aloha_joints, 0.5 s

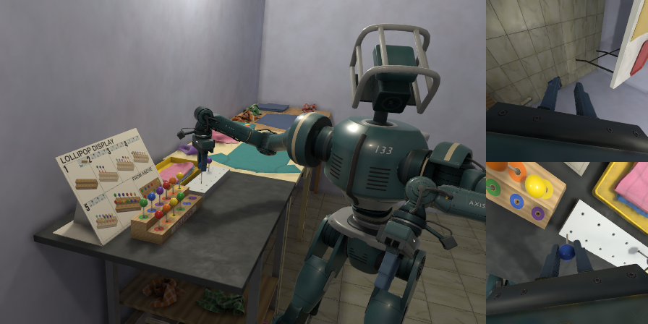R joints -54 52 81 104 -107 115 -5, 150 -622 136, 0 0 -100, -36 -93 0, 25. L joints 95 65 -89 141 61 -83 -12, 409 217 181, 57 0 -82, 82 1 57, 28. Torso joints 354. Base. Camera 1122 424 659, -72 -62 -33, -67 74 7
[1.658, 1.141, -1.560, 2.460, 1.071, -1.450, -0.215, 0.26, -0.938, 0.910, 1.422, 1.821, -1.868, 2.007, -0.081, 0.23, 0.354, 0.000, 0.000, 0.000]

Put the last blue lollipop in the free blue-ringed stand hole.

[1.658, 1.142, -1.560, 2.460, 1.071, -1.449, -0.216, 0.26, -0.858, 1.095, 1.227, 1.845, -1.795, 1.943, 0.179, 0.19, 0.354, 0.000, 0.000, 0.000]
